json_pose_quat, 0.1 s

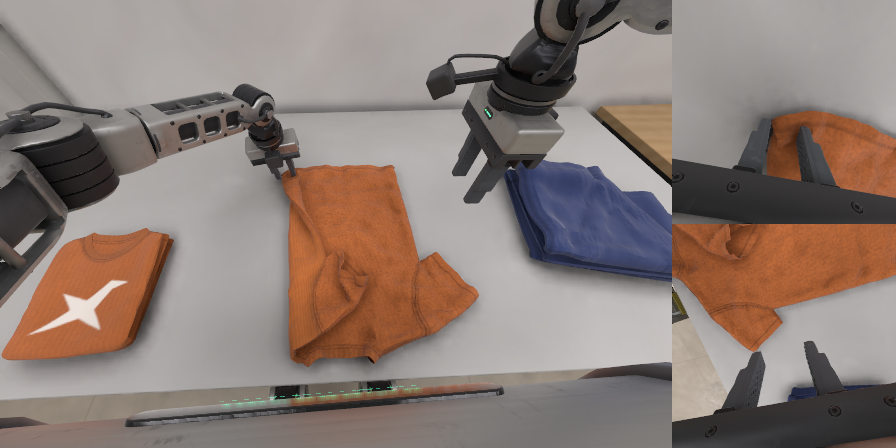R 358 -216 1012, -1 1 -100, 100 -4 -1, 45. L 602 95 821, 19 -10 -98, 7 -99 12, 30. Base. Head -4 55. Camera 112 -5 1274, 57 -4 -82, -7 -100 0
{"right": {"position": [0.358, -0.216, 1.012], "rotation": [0.006, -0.721, -0.693, -0.001], "gripper": 0.045}, "left": {"position": [0.602, 0.095, 0.821], "rotation": [0.056, 0.993, 0.043, 0.093], "gripper": 0.030}, "base": [0.000, 0.000, 0.000], "head": [-0.069, 0.959]}

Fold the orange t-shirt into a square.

{"left": {"position": [0.602, 0.094, 0.818]}, "head": [-0.069, 0.957]}
